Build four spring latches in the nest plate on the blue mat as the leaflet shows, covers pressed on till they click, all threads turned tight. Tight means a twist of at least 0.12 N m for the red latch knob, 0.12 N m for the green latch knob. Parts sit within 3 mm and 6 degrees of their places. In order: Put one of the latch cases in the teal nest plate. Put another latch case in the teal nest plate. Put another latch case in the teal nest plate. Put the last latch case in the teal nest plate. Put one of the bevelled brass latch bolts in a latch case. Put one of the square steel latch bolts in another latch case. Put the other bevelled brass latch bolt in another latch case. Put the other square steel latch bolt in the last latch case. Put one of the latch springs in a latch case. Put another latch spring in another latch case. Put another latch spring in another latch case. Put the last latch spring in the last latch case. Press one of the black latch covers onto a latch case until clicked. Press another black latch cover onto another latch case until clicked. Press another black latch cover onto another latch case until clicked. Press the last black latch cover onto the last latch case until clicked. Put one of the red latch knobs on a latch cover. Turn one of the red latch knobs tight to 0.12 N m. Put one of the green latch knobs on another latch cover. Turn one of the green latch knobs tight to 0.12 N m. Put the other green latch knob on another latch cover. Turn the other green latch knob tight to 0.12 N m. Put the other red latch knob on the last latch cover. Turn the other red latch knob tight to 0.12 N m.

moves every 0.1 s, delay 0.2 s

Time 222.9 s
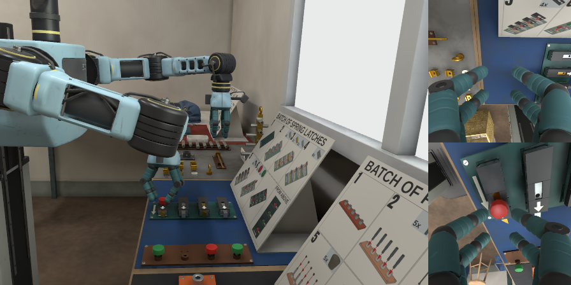C514 R470589465497597476599500487028t519478631i519522631m481521631r481479631e477529402 L507556525500600499511499401030t519523631i519477631m481477631r481523631e446508572

R506505505500426500500
R504505505500433500500
R503505505500444500500
R501503504500463500500
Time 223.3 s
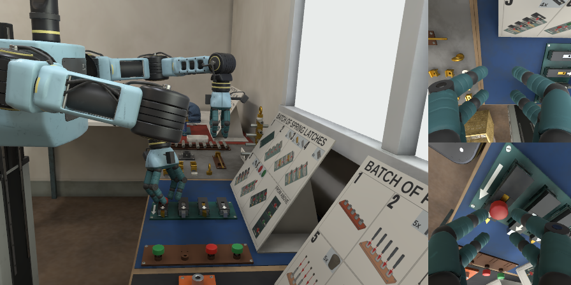C514 R473590466518597484567500574028t519478631i519522631m481522631r481478631e478523401 L507556525500600499511499401030t519523631i519477631m481477631r481523631e446508572

hold
hold
R499500500500498500500
hold
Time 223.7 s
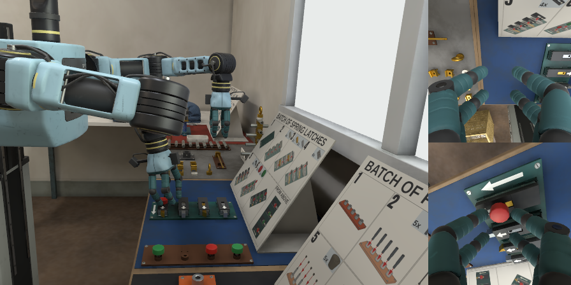C514 R475591468524597494524500597028t519478631i519522631m481521631r481478631e478520399 L507556525500600499511499401030t519523631i519477631m481477631r481523631e446508572

hold
Rt500509500i500494500m500491500r500510500
hold
R499499499500501500500t500505500m500496500r500506500
R499499499500504500500t500498499i500499499m500496500r500505500
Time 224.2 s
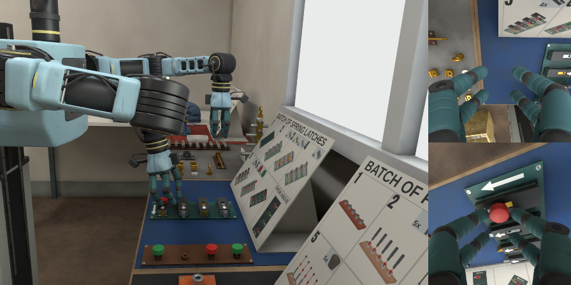C514 R475592468524597495522500598026t519480631i519522631m481521631r481479631e478519399 L507556525500600499511499401030t519523631i519477631m481477631r481523631e446508572

R499500497500515500500t500511495i500482493m500486494r500513494e499508502
R498500496500528500500t500522489i500467483m500471484r500528484
R497500494500545500500t500530484i500458473m500464474r500536474
R495499493500558500500m500471479r500529479
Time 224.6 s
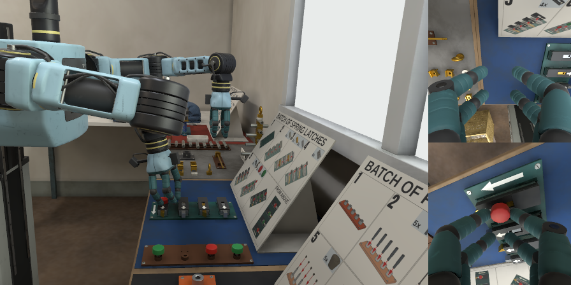C514 R474592468524597493527500596020t519482631i519519631m481512630r481488630e478520399 L507556525500600499511499401030t519523631i519477631m481477631r481523631e446508572

R493499493500566499500
R492499494500569499500r500527480
R491500496500571499500t500527486
R491500498500571500500
